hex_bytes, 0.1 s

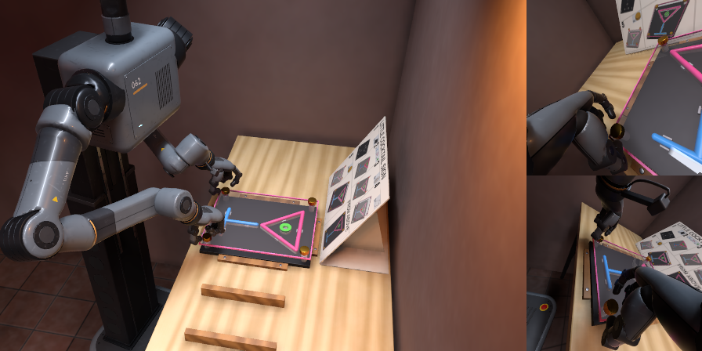R -149 951 1005, -1 100 1, 70 0 71, 23, tips 17 19 108, 26 74 109, 6 44 75, -13 40 67. L -113 949 1223, -1 100 0, -67 -1 -74, 24, tips 18 -19 108, 26 -74 109, 6 -44 75, -13 -41 67. Base. Camera 1006, 1 59 81, 100 -1 0

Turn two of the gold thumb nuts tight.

807800846800800800C118008008008008008008008008008008008007FE7F8840800800800C0C800800800800800800800800800800800800800800800
